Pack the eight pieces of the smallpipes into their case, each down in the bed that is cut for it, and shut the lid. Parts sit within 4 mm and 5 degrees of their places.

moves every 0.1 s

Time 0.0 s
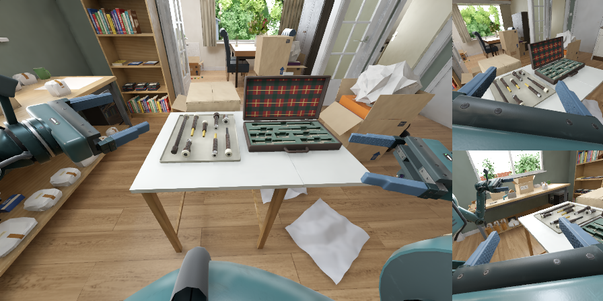C540 R565551309407507536536495593110e608597234 L445536330552506585580532449110e392595248 E491540

hold
R500498500 L500498500
R500492500e500492500 L500492500e500492500
R500483500e500483500 L500483500e500483500
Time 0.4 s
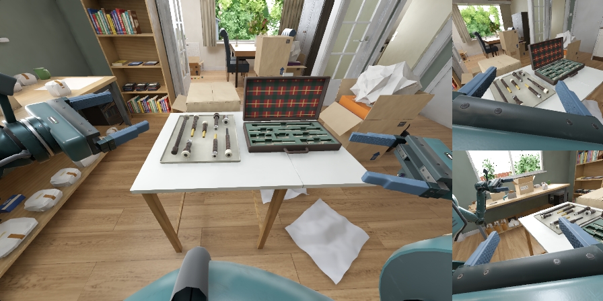C540 R565550309407507536536495593110e608596234 L445536330552506585580532449110e392594248 E491540

R500476500e501477501 L500476500e500477501
R500473500e503476502 L500473500e499474504
R500475500e501477501 L500476500e499476502
R500478500e500479500 L500478500e500478500
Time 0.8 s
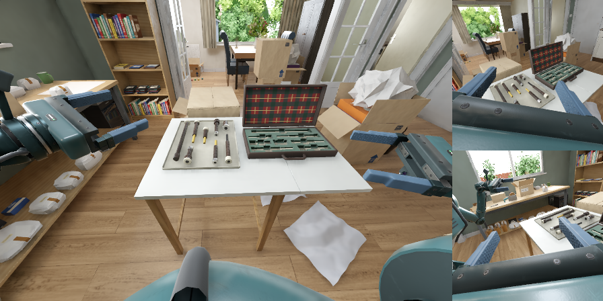C540 R566549309407507536536495593110e609596235 L445535330552506585580532449110e391594249 E491540

R500479500e500479500 L500478500e500479500
R500479500e500479500 L500478500e500479500
R500480500e499479499 L500480500e500480499
R500484500e497481497 L500484500e502482495
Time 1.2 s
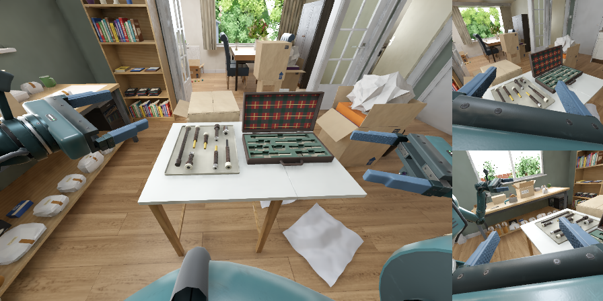C540 R566549309407507536536495593110e609596235 L445535330552506585580532449110e391594249 E491540

R500491500e496488497 L500491500e502489494
R500498500e498496498
hold
hold
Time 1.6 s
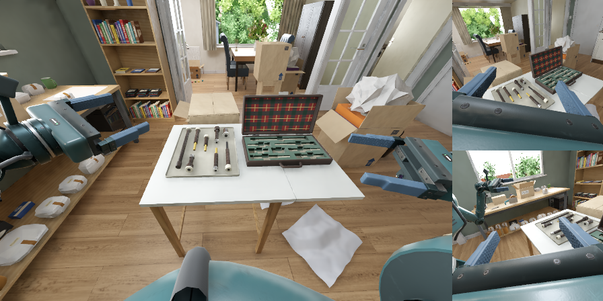C540 R565551309407507536536495593110e608597234 L445536330552506585580532449110e392595248 E491540

hold
hold
B502498497
B506494490
B512487481
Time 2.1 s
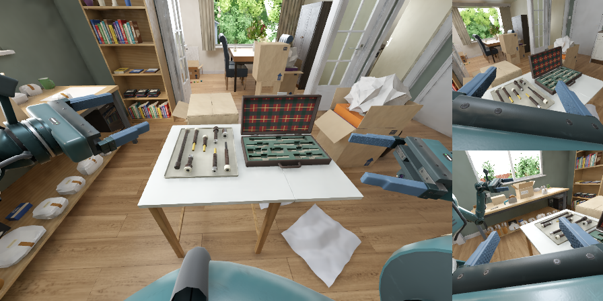C540 R566551309407507536536495593110e608597234 L445536330552506585580532449110e392595248 E491540

B518481472
B523475465
B527471458
B530467453
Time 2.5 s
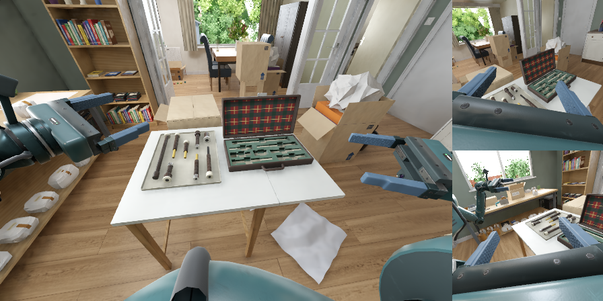C540 R566551309407507536536495593110e608597234 L445536330552506585580532449110e392595248 E491540

B532465448
B534463446
B534462445
B534462446
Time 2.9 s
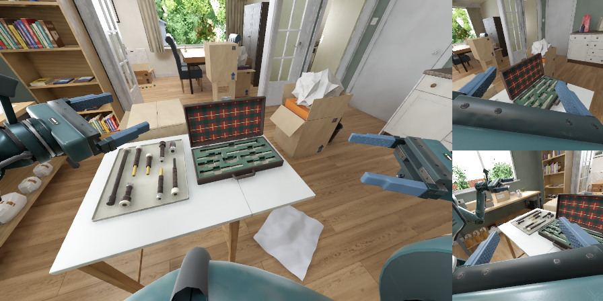C540 R566551309407507536536495593110e608597234 L445536330552506585580532449110e392595248 E491540

B532464448
B530467452
B527471457
B523475463
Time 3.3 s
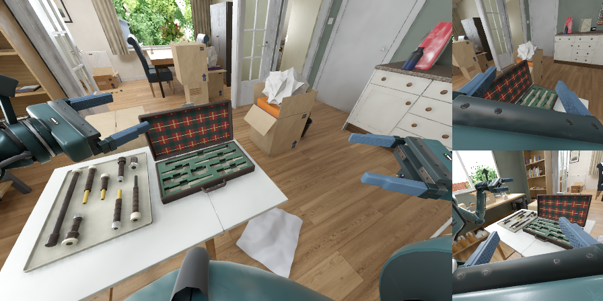C540 R566551309407507536536495593110e609597234 L445536330552506585580532449110e393595251 E491540

B518480471
B513486479
B507493488
hold
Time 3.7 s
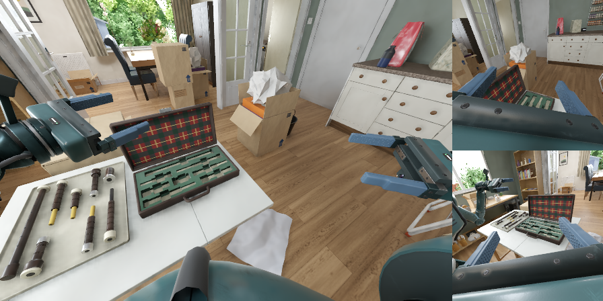C540 R565551309407507536536495593110e607596234 L445536330552506585580532449110e392595248 E491540

hold
hold
hold
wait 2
E501500
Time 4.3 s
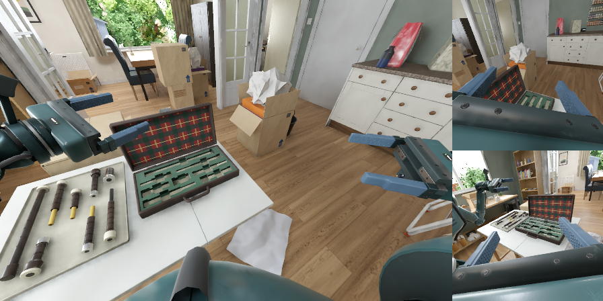C540 R565551309407507536536495593110e608597234 L445536330552506585580532449110e392595248 E491540

E516501
E544504
E579507
E606509
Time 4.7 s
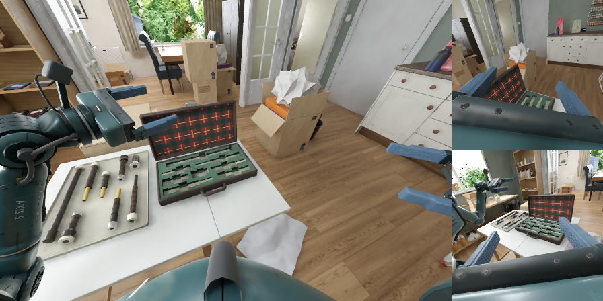C541 R580550295416507554554495584110e606596212 L466536339568506573568532434110e398594269 E502541

E617510
E609509
E583507
E549504
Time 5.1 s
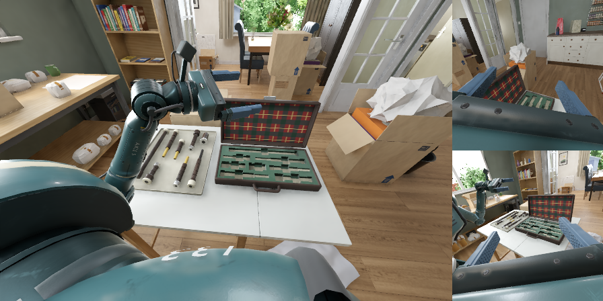C543 R600550255447507584584495553110e589595169 L516535343593506537534532411110e424594309 E527543

hold
hold
hold
hold
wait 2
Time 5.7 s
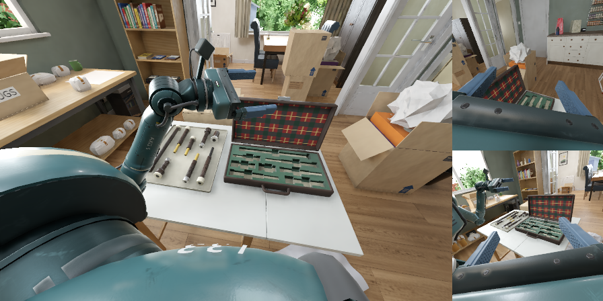C543 R601549250451507587587495549110e586595165 L521535342594506533529532410110e428594313 E530543

L495498509499497502460
L489495519498494504460
L481493532496491506460
L475494542495488507460
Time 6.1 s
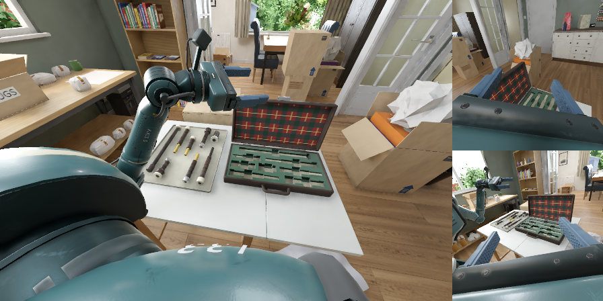C543 R601549250451507587587495549110e586595165 L517533350591512540535531411086e426589316 E530543

L472496547493485508467
L470498548492484509500
L470502547492484509500
L471507545492484508500
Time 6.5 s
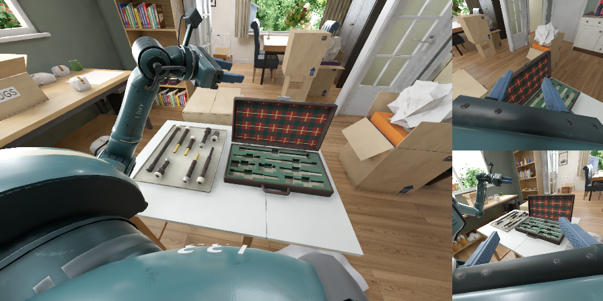C543 R601549250451507587587495549110e586595165 L506532367580526554548527416055e422579322 E530543

L472512542491484508500
L473516539490484507500e499489506
L475520537490483506500
L477524535490484505500
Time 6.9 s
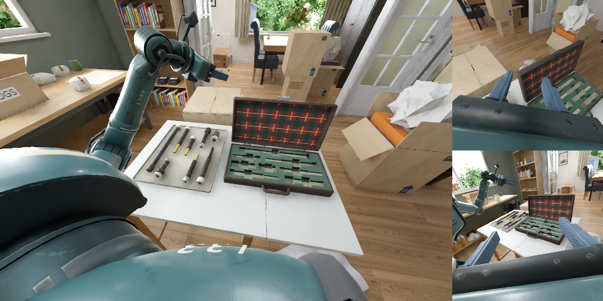C543 R601549250451507587587495549110e586595165 L493539387560544567566521428053e421574325 E530543

L478528532490484505500
L480531529490484505500
L484535526489484504500
L487539524489484503500
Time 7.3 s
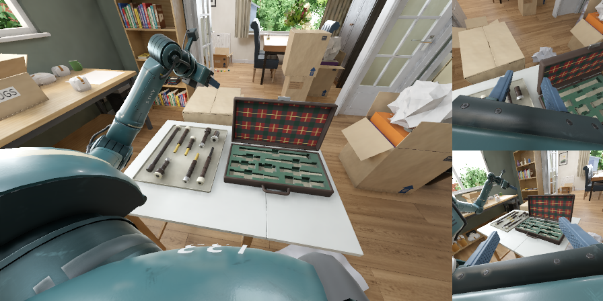C543 R601549250451507587587495549110e586595165 L485552400540558571580515442053e422573326 E530543

L489544522489484502500
L492548520488484501500e515511501
L496551517488484500500
L500554515489485500500
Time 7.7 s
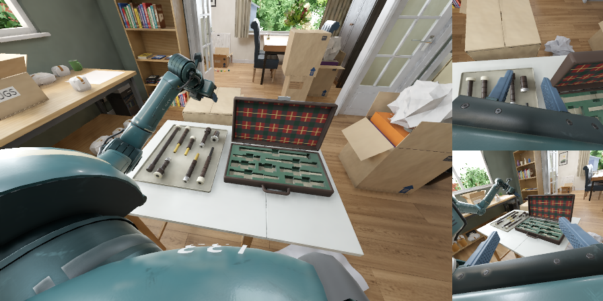C543 R601549250451507587587495549110e586595165 L481572409523571567591508460053e427576326 E530543

L503555513490485500500
L506555511490486499500e515506501
L507553509492488499500e508501501
L506549507494491499500e505501500
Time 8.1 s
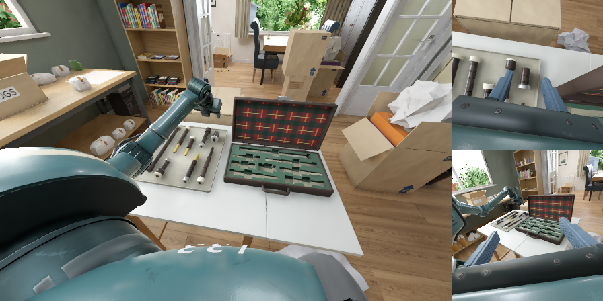C543 R601549250451507587587495549110e586595165 L483593413512579560597502477053e433579327 E530543

L504538504496495499500
L502525501498497499500
L501512500
hold
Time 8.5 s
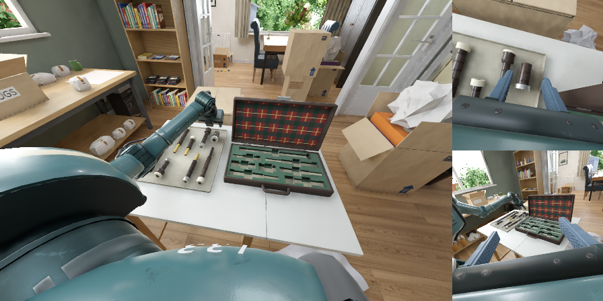C543 R601549250451507587587495549110e586595165 L484608415509582556599500484053e435581326 E530543

hold
hold
L500507501500501500500
L500516502
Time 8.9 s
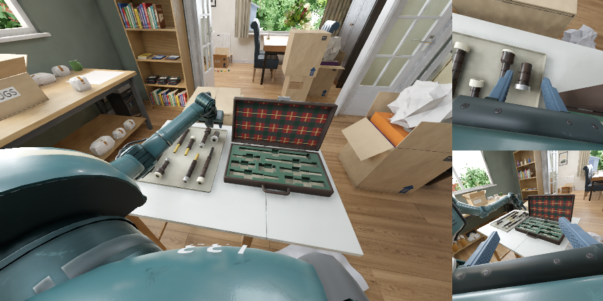C543 R601549250451507587587495549110e586595165 L484609415509582557599500484053e435581326 E530543

L501526505500501500500
L501531508501501500500
L502530510e506502500
L501525511e506497504
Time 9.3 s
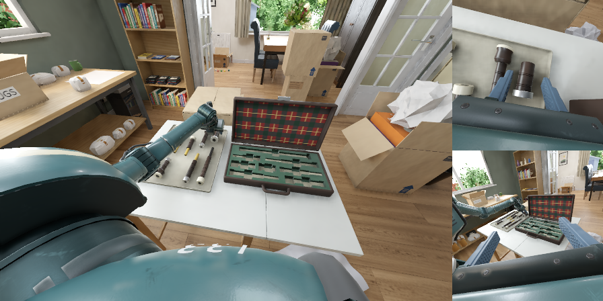C543 R601549250451507587587495549110e586595165 L485622419510582557598500482053e437583325 E530543

L501518510e507496504
L501513507
L501507503
hold
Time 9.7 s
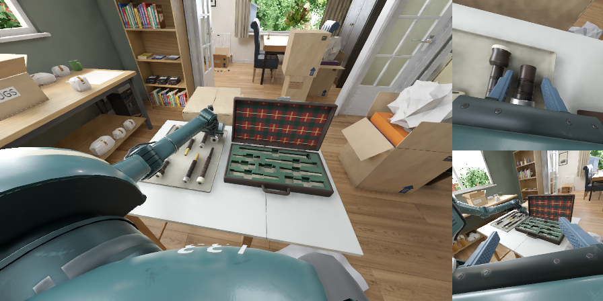C543 R601550250451507587587495549110e586595165 L485628421510582557598500482053e440582326 E530543

L500500500
hold
L500500500500500500471
L500500500
hold
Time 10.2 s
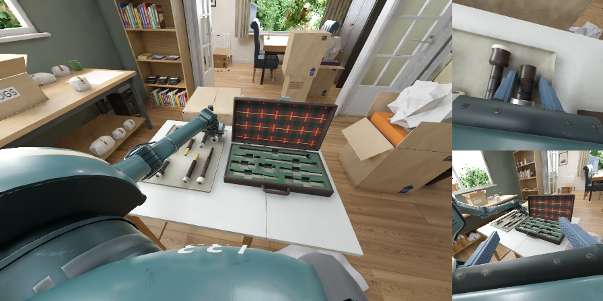C543 R601550250451507587587495549110e586595165 L485628421510582557598500482039e440582326 E530543

hold
hold
hold
L500498500
L500491500500500500504
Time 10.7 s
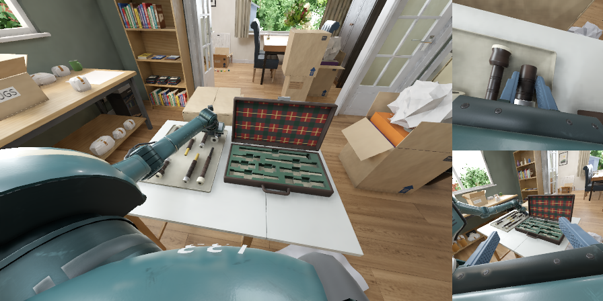C543 R601550250451507587587495549110e586595165 L485627421510582557598500482031e440582326 E530543

L500481500
L499468498500502500500
L500459493500504500500
L500463482500509499500
